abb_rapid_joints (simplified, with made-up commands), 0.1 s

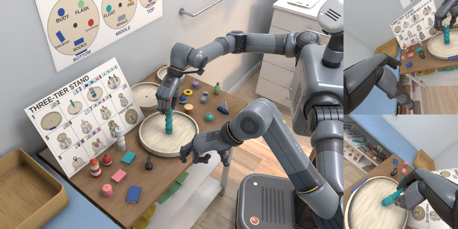R joints 77 27 -55 87 77 -68 5, 596 123 154, 0 -1 -100, 41 91 -1, 21, tips 17 27 123, 25 64 125, 6 66 124, -14 43 56. L joints -9 73 47 129 83 -97 24, 421 435 265, 0 0 -100, -100 0 0, 96, tips 17 13 122, 29 -106 123, 6 -107 125, -13 -40 67. Torso joints 542. Base. Camera 394 1017 970, 16 -72 -68, -98 -21 0
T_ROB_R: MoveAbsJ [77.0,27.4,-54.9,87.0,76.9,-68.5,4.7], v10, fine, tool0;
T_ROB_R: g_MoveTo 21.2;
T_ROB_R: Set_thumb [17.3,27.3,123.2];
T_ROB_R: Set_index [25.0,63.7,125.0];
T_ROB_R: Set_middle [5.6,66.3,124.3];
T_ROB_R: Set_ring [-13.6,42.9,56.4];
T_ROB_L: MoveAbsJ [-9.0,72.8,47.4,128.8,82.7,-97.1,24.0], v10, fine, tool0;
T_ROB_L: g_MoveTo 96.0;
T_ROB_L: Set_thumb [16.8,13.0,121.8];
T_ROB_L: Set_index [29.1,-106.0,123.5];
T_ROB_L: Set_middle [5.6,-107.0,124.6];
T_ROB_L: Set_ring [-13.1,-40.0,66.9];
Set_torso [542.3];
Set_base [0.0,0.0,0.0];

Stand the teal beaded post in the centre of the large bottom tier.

T_ROB_R: MoveAbsJ [77.3,28.0,-59.9,93.6,58.3,-72.7,41.2], v300, fine, tool0;
T_ROB_R: g_MoveTo 6.3;
T_ROB_R: Set_thumb [18.2,44.8,118.2];
T_ROB_R: Set_index [24.0,53.4,121.7];
T_ROB_R: Set_middle [5.6,56.9,121.1];
T_ROB_R: Set_ring [-13.4,42.8,56.4];
T_ROB_L: MoveAbsJ [-8.9,73.1,47.2,128.8,82.7,-97.0,24.1], v20, fine, tool0;
T_ROB_L: Set_thumb [16.9,12.7,121.9];
T_ROB_L: Set_ring [-13.0,-40.0,66.7];
